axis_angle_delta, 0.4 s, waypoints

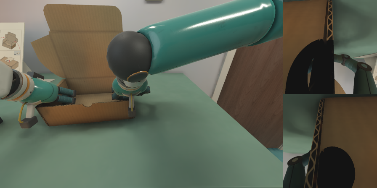R 546 -12 32, 74 2 -67, -5 100 -3, 5, tips 0 -14 129, 12 9 130, -12 8 131. L 545 208 30, 76 -3 -64, 6 100 3, 5, tips 0 14 129, 12 -9 131, -12 -7 130. Base. Head -7 28. Camera 194 -11 221, 88 -10 -47, -12 -99 0

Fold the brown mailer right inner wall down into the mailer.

right position: 0.9 5.2 -0.2; rotation: 0.37 0.91 0.19 0.5; gripper: 0.0; thumb: 0.0 0.4 -0.3; index: 0.0 -0.4 -0.1; middle: 0.0 -0.5 -0.3
left position: 1.0 5.9 0.0; rotation: 0.82 0.02 0.58 0.4; gripper: 0.0; thumb: 0.0 -0.4 -0.2; index: 0.0 0.7 -0.4; middle: 0.0 0.5 -0.2
base: 0.0 0.0 0.0
